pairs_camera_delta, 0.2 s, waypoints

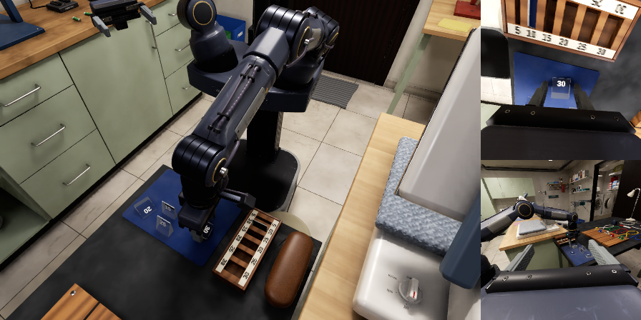R -275 -338 699, 59 64 -49, -80 44 -40, 110. L -80 145 619, -7 64 76, -38 69 -62, 51. Camera 584, -1 -67 -75

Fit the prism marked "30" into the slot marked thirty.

R: position x=+0 y=+0 z=+0 rotation rx=+0.0 ry=+0.0 rz=+0.0 | L: position x=+3 y=+0 z=-4 rotation rx=+3.9 ry=-6.7 rz=+5.9
